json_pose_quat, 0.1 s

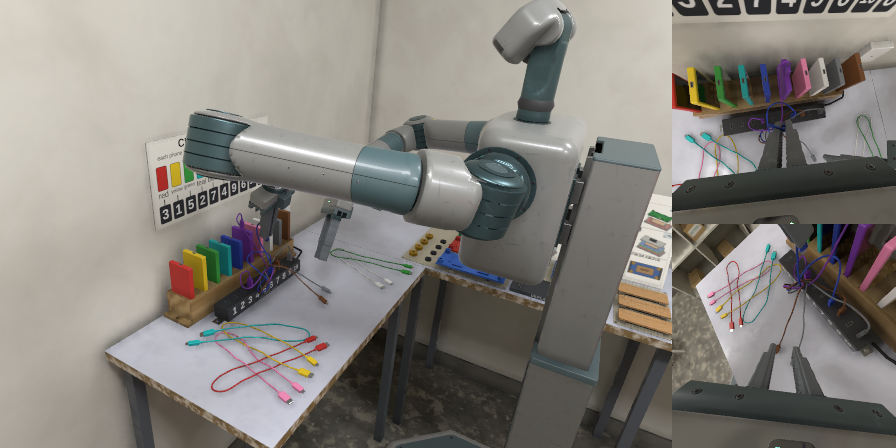R 523 -16 123, 0 49 -87, 70 -62 -35, 29. L 638 86 201, 31 -19 -93, -4 -98 19, 7. Base. Camera -51 961 733, 44 -80 -41, -86 -50 6
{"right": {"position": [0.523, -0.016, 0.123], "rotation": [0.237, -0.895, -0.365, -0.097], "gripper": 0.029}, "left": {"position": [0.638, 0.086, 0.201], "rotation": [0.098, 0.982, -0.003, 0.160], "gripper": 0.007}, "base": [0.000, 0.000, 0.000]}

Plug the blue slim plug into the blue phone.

{"right": {"position": [0.507, -0.025, 0.101], "rotation": [0.100, -0.969, -0.223, -0.025]}, "left": {"position": [0.707, 0.099, 0.215], "rotation": [0.008, 0.971, 0.002, 0.237], "gripper": 0.000}}
